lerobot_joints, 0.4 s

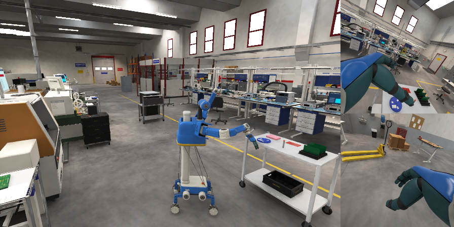R joints 77 83 -67 108 58 -102 140, 595 -418 1041, 44 -3 -90, -8 -100 0, 55, tips 15 12 124, 21 82 125, 4 82 125. L joints 70 89 0 87 80 -79 83, 531 409 1476, 69 -63 -35, -70 -70 -14, 96, tips 15 12 123, 21 -106 124, 4 -106 125. Torso joints 545. Base. Camera -168 -2179 1805, -7 97 -23, 100 7 -1
{"right_j1.pos": 77.0, "right_j2.pos": 83.4, "right_j3.pos": -66.6, "right_j4.pos": 107.9, "right_j5.pos": 58.2, "right_j6.pos": -102.0, "right_j7.pos": 140.3, "right_grip.pos": 57, "right_thumb_x.pos": 14.9, "right_thumb_y.pos": 11.7, "right_thumb_z.pos": 124.2, "right_index_x.pos": 21.4, "right_index_y.pos": 81.9, "right_index_z.pos": 125.4, "right_middle_x.pos": 3.6, "right_middle_y.pos": 81.5, "right_middle_z.pos": 124.9, "left_j1.pos": 70.3, "left_j2.pos": 88.9, "left_j3.pos": -0.1, "left_j4.pos": 87.1, "left_j5.pos": 80.3, "left_j6.pos": -78.9, "left_j7.pos": 82.7, "left_grip.pos": 100, "left_thumb_x.pos": 15.2, "left_thumb_y.pos": 11.9, "left_thumb_z.pos": 123.1, "left_index_x.pos": 21.2, "left_index_y.pos": -105.6, "left_index_z.pos": 124.2, "left_middle_x.pos": 4.1, "left_middle_y.pos": -106.2, "left_middle_z.pos": 125.3, "t1.pos": 544.7, "forward.pos": 0.0, "left.pos": 0.0, "turn_left.pos": 0.0}

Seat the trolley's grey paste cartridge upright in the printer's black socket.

{"right_j1.pos": 77.0, "right_j2.pos": 83.7, "right_j3.pos": -66.5, "right_j4.pos": 108.4, "right_j5.pos": 58.2, "right_j6.pos": -102.1, "right_j7.pos": 140.5, "right_grip.pos": 58, "right_thumb_x.pos": 15.0, "right_thumb_y.pos": 11.5, "right_thumb_z.pos": 124.2, "right_index_x.pos": 21.4, "right_index_y.pos": 82.1, "right_index_z.pos": 125.4, "right_middle_x.pos": 3.7, "right_middle_y.pos": 81.6, "right_middle_z.pos": 124.9, "left_j1.pos": 70.0, "left_j2.pos": 89.1, "left_j3.pos": 0.3, "left_j4.pos": 87.2, "left_j5.pos": 80.5, "left_j6.pos": -79.0, "left_j7.pos": 82.7, "left_grip.pos": 100, "left_thumb_x.pos": 15.1, "left_thumb_y.pos": 11.9, "left_thumb_z.pos": 123.1, "left_index_x.pos": 21.2, "left_index_y.pos": -105.6, "left_index_z.pos": 124.3, "left_middle_x.pos": 4.1, "left_middle_y.pos": -106.1, "left_middle_z.pos": 125.3, "t1.pos": 544.7, "forward.pos": 114.9, "left.pos": -3.4, "turn_left.pos": 12.9}
